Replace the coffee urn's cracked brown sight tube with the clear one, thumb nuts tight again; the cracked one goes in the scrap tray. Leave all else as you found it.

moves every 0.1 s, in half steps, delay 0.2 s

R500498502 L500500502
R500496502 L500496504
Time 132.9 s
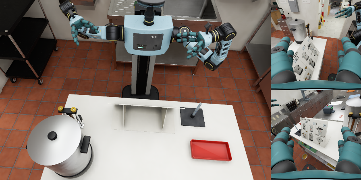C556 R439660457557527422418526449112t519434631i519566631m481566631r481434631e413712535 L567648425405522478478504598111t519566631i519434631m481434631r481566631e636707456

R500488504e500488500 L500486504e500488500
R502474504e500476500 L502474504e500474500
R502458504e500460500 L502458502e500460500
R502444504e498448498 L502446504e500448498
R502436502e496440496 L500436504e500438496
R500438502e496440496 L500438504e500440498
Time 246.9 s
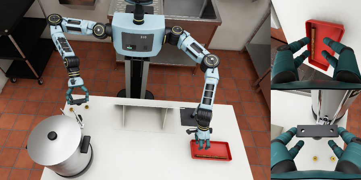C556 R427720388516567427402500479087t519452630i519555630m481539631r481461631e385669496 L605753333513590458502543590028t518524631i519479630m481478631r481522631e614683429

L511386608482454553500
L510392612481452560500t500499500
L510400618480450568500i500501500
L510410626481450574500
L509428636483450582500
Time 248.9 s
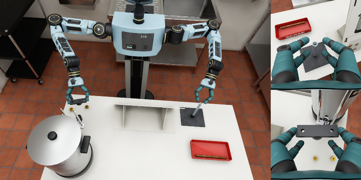C556 R427720388515567427402500479087t519452630i519555630m481539631r481461631e385669496 L608726392468561428409500541028t518522631i519478631m481478631r481522631e634682508

L500528502
hold
hold
L500500502
hold
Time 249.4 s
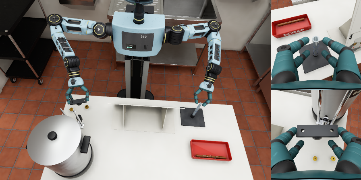C556 R427720388515567427402500479087t519452630i519555630m481539631r481461631e385669496 L609732392468561428409500541028t518522631i519478631m481478631r481522631e635682506

hold
L500500502500500498500t500489500i500511500m500511500r500489500
Lt500490497i500515495m500515495r500485495
Lt500497500i500503500m500503500r500497500
L501498504500500500500t500501501i500498501m500503501r500497501
Lt500502501m500500502r500500502
L500494502i500498501m500502501r500497501
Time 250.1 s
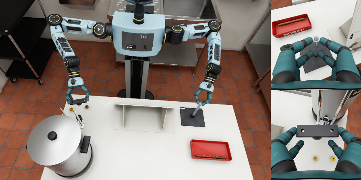C556 R427720388515567427402500479087t519452630i519555630m481539631r481461631e385669496 L609732392468562428409501541015t518516630i519485630m481487629r481513629e635681506

L500476502t500485494i500520491m500518491r500482491e498504502
L500454502t501470483i500541472m500538472r500462472e497504507
L500436502t500499500i500503500m500502500r500498500e496504511
L498424502t500485493i500526486m500521488r500479488e496506511
L490406502t500471481i500543465m500537467r500463467
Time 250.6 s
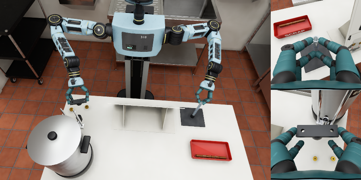C556 R427720388515567427402500479087t519452630i519555630m481539631r481461631e385670496 L609728392468562428409500541008t519512629i519487630m481495627r481505627e635682507

L482388503t500464472i500548450m500543452r500457452
L472370504t500465474i500547453m500542454r500458454
L462362504i500547452e509496478
L446360506500498502500i500548451m500542454r500458453e513494468
L432364507i500548450m500542453e517490453
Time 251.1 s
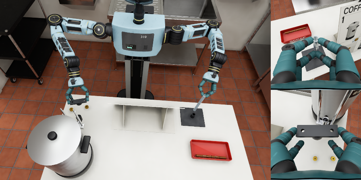C556 R427720388515567427402500479087t519452630i519555630m481539631r481461631e385670496 L606707392468562428409500541007t518511629i519488630m481495628r481504628e634681507

L418370509e520488436
L407380511498498500500
L394390511498496500500
L383400512
L373412514500496500500
